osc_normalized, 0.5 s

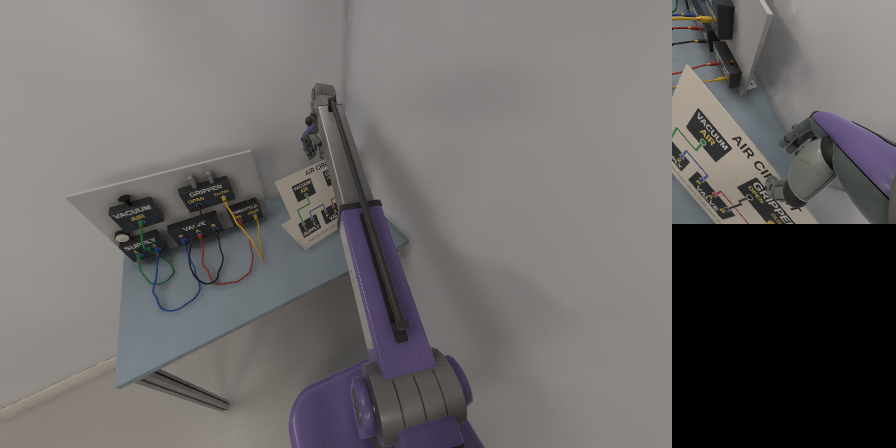R 851 -95 290, -27 -18 -95, 80 51 -33, 44, tips 15 18 122, 21 77 123, 4 77 123, -12 77 120, -28 79 107. Base. Camera 32 141 775, 65 -26 -72, -37 -93 0

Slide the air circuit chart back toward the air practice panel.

[-0.107, -0.053, -0.238, -0.267, 0.082, 0.224, 0.31, 0.001, 0.044, 0.001, 0.000, -0.049, 0.000, 0.005, -0.042, -0.003, 0.000, -0.054, 0.000, 0.002, -0.034, 0.006, 0.000, 0.000, 0.000]
